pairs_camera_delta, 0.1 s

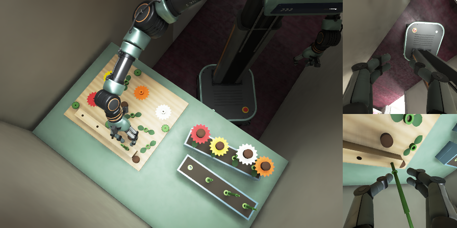R -186 113 1046, 17 68 72, 96 6 -28, 29, tips 0 -24 145, 12 23 146, -12 22 146. L 681 -267 1295, 2 26 97, -100 4 1, 39, tips 0 29 145, 12 -28 147, -12 -28 147. Base. Camera 1168, 1 -25 -97

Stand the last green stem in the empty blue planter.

R: position x=-2 y=+1 z=-1 rotation rx=+0.0 ry=-0.2 rz=+0.1 grip=-1 thumb thumb_x=+0 thumb_y=+0 thumb_z=+0 index index_x=+0 index_y=+0 index_z=+0 middle middle_x=+0 middle_y=+0 middle_z=+0 | L: position x=+0 y=+0 z=+0 grip=+1 thumb thumb_x=+0 thumb_y=+1 thumb_z=+1 index index_x=+0 index_y=+0 index_z=+0 middle middle_x=+0 middle_y=+0 middle_z=+0 | base forward=+0 left=+0 turn_left=+0.0
